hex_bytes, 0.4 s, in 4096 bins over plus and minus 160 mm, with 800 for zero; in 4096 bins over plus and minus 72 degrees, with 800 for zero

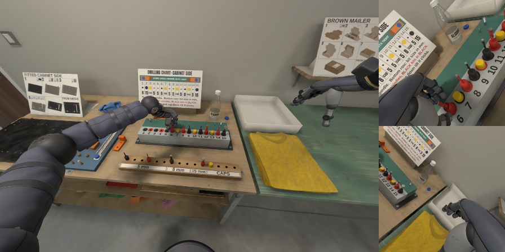R 397 244 348, 0 100 0, -18 0 98, 96, tips 15 -12 123, 21 106 124, 4 106 125, -13 107 122, -28 104 102. L -97 473 528, 0 100 0, -46 0 -89, 29, tips 15 -25 124, 21 -69 126, 4 -69 125, -12 -69 121, -27 -71 109. Base. Camera 581, 0 66 75, 100 0 0

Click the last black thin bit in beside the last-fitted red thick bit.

8008008008008008000008008008008008008008008008008008008008008008006EFA055B6800800800B44800800800800800800800800800800800800800800800800800800
